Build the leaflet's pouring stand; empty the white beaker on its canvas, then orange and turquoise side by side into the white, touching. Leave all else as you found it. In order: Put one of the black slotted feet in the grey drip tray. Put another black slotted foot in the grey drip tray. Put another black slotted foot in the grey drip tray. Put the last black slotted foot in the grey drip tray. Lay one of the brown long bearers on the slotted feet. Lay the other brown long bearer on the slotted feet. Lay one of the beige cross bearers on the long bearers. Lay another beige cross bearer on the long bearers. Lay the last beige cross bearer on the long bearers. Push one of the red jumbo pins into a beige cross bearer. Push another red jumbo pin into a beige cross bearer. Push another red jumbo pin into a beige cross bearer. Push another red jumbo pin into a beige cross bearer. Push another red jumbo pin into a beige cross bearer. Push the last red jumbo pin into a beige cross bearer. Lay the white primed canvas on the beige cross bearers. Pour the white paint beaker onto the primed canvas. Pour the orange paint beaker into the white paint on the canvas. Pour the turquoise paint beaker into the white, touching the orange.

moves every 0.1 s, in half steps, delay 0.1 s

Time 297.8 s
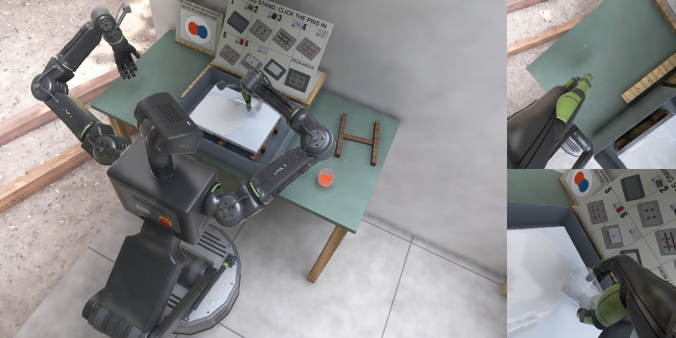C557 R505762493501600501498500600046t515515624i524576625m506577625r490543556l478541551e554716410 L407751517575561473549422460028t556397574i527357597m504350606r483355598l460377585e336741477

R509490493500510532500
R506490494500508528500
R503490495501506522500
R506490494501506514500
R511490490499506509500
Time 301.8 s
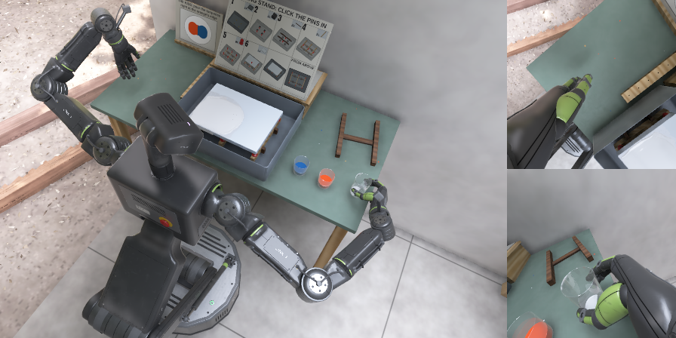C557 R609791422453553571583500555046t515515624i524576625m506577625r490543556l478541551e553770326 L407751517574561473549423460028t556397574i527357597m504350606r483355598l460377585e336741476

Rt500505500i500497500m500498500
Rt500499500i500501500m500501500
Rt500497500i500503500m500503500
Rt500496500i500505500m500505500
Rt500485500i500516500m500515500r500498504l500500503
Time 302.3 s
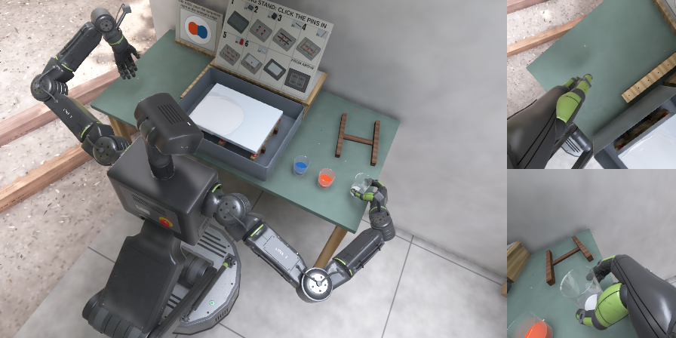C557 R609791422453553571583500555056t515511625i524581626m507582626r490543556l478541551e553770326 L407751517574561473549423460028t556397574i527357597m504350606r483355598l460377585e336741476

Rt500488500i500513500m500513500r500499504l500499503
Rt500493499r500498507l501498506
R500496500m500502500r500500504
R506488494r500500503l500500503
R511478485r500500502l500500502
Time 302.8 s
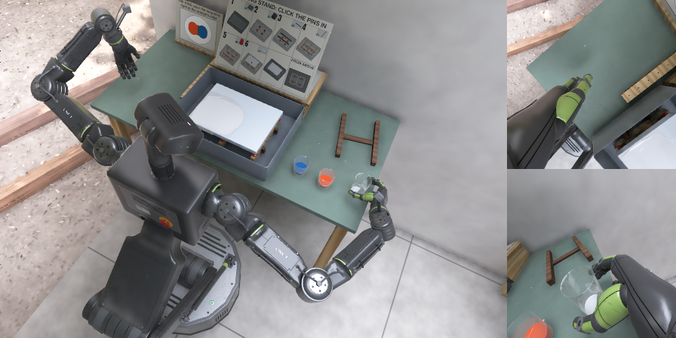C557 R609790421453553571583500555077t515501624i524592626m507593626r490541563l478540557e553770326 L407751517574561473549423460028t556397574i527357597m504350606r483355598l460377585e336741476

R518464473r500500502
R522452466
R525440466t500500501r500499501l501500501
R522434471t500498501i500502500m500502500r500499501
R515440479498500499500
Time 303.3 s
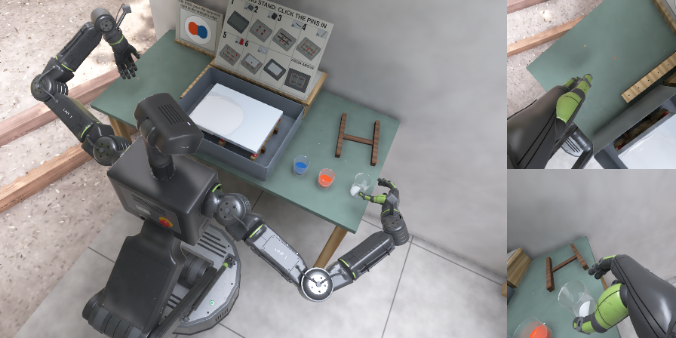C557 R615777413453553571583500555078t515500625i524593626m507593626r490540565l479539559e554768327 L407751517574561473549423460028t556397574i527357597m504350606r483355598l460377585e336741476

R507454488
R497470498498500499500
R484480507498500496500
R467488518496500495500
R450490526493500496500e486514487
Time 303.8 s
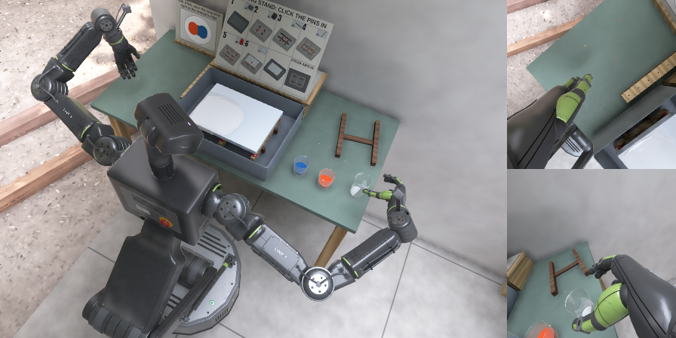C557 R613770412454556570583500555081t515499625i524594626m507595626r490540566l479539559e554767326 L407751517574561473549423460028t556397574i527357597m504350606r483355598l460377585e336741476

R430494533490500494500e482512483
R417496539488500493500e480506479
R410498542488500493500
R410502542488498493500
R422508538488498493500
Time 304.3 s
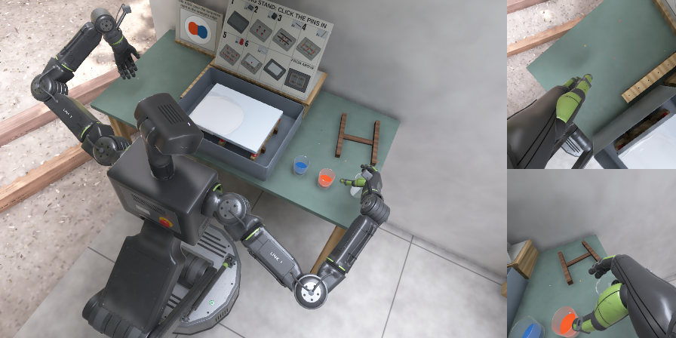C557 R591770422458565563583500555081t515499625i524594626m507595626r490540566l479539559e549768322 L407751517574561473549423460028t556397574i527357597m504350606r483355598l460377585e336741476

R438514531490500494500
R460518521493500496500
R480518511497500498500
R494512503498498499500
hold
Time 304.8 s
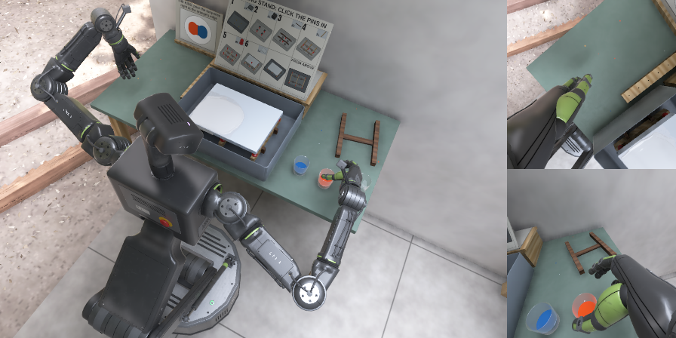C557 R582774427461570559583500555081t515499625i524594626m507595626r490540566l479539559e548766320 L407751517574561473549423460028t556397574i527357597m504350606r483355598l460377585e336741476

hold
hold
hold
hold
R500500504
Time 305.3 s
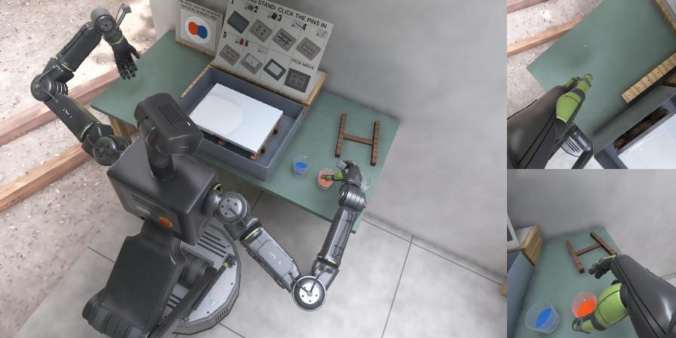C557 R582774427461570559583500556081t515499625i524594626m507595626r490540566l479539559e548766320 L407751517574561473549423460028t556397574i527357597m504350606r483355598l460377585e336741476

R500502507
hold
hold
R500498500
Lm500501500
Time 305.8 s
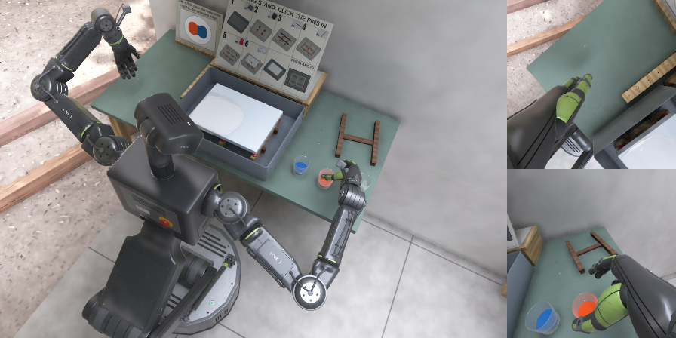C557 R582774427460570559583500556081t515499625i524594626m507595626r490540566l479539559e549766320 L407751517574561473549423460028t556397574i527357597m504350606r483355598l460377585e336741476

R499504502e498508499 Lm500497496
R498518503e497508498
R497536505e492506493
R493554508e491504492
R492560509e490502489
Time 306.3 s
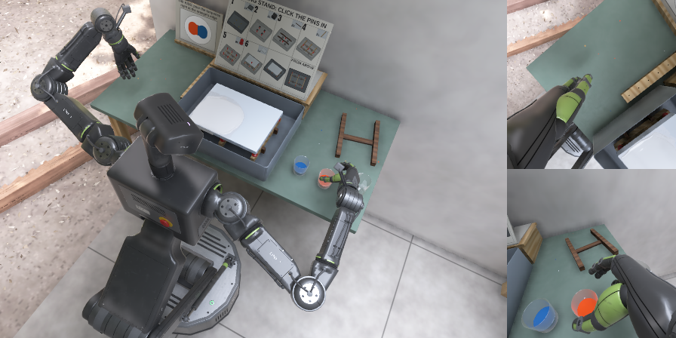C557 R581781428460570559583500556081t515499625i524594626m507595626r490540566l479539559e547767320 L407751517574561473549423460028t556397574i527357597m504350606r483355598l460377585e336741476

R492556509e494502494
R492548509
R494538510
R496524507500502500500
R500510504
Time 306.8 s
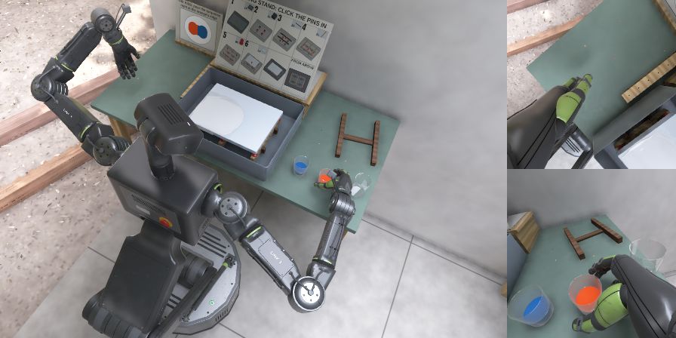C557 R579793430461570559583500555081t515499625i524594626m507595626r490540566l479539559e547767319 L407751517574561473549423460028t556397574i527357597m504350606r483355598l460377585e336741477

hold
hold
Rt500503500i500496500m500496500
hold
Rt500503500i500496500m500495500
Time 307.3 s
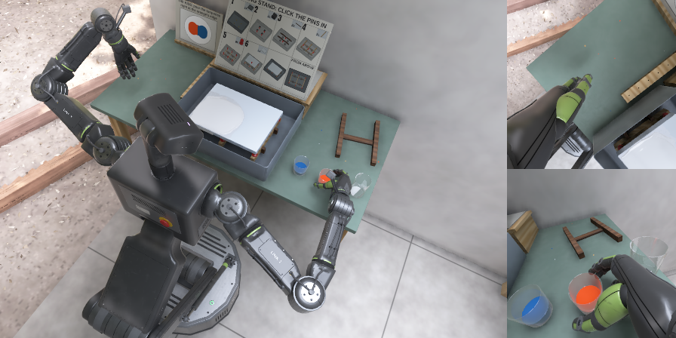C557 R579794430461570559583500555075t516501625i524591626m507592626r490540566l479539559e547767319 L407751517574561473549423460028t556397574i527357597m504350606r483355598l460377585e336741477

Rt499503500i500496500m500495500
Ri500496500m500495500
Rt500503500i500496500m500495500
Ri500496500m500495500
Rt500503500i500496500m500495500
